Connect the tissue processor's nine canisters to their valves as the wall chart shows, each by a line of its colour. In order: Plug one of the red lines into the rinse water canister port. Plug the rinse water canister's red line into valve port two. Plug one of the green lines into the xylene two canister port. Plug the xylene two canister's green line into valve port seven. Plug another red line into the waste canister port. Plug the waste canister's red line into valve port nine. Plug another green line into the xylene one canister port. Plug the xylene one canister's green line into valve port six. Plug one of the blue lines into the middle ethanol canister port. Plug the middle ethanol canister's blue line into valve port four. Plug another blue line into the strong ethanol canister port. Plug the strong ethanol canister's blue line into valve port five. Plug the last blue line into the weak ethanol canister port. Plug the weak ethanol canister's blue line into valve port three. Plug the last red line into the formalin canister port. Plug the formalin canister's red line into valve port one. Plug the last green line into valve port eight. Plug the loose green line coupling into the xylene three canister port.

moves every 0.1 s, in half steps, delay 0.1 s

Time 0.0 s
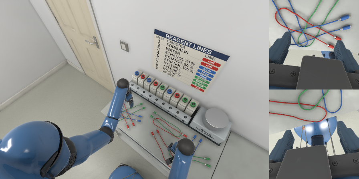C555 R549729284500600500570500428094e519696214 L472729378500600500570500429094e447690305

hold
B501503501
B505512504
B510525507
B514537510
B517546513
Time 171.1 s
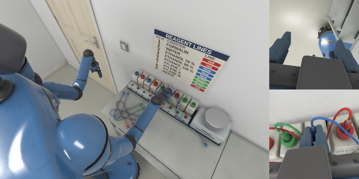C555 R556723400555548569578500437012e477695294 L402729454500600500578500437094e385690378

hold
hold
hold
hold
hold
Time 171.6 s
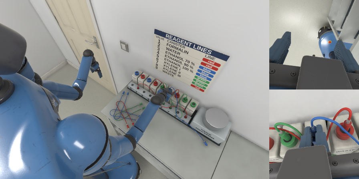C555 R556723400555548569578500437012e477695294 L402729454500600500578500437094e385690378

hold
hold
hold
hold
hold
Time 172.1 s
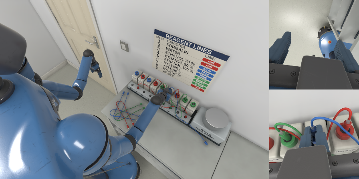C555 R556723400555548569578500437012e477695294 L402729454500600500578500437094e385690378

hold
hold
hold
hold
hold
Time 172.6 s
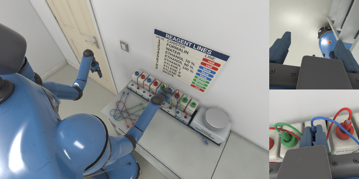C555 R556723400555548569578500437012e477695294 L402729454500600500578500437094e385690378

hold
hold
hold
hold
hold
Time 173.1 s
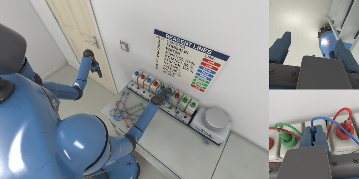C555 R556723400555548569578500437012e477695294 L402729454500600500578500437094e385690378

hold
hold
hold
hold
hold
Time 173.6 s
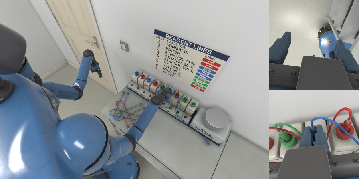C555 R556723400555548569578500437012e477695294 L402729454500600500578500437094e385690378

hold
hold
hold
hold
hold
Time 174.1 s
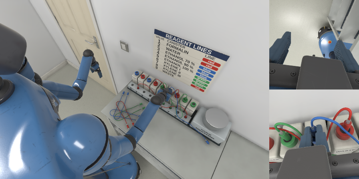C555 R556723400555548569578500437012e477695294 L402729454500600500578500437094e385690378

hold
hold
hold
hold
hold
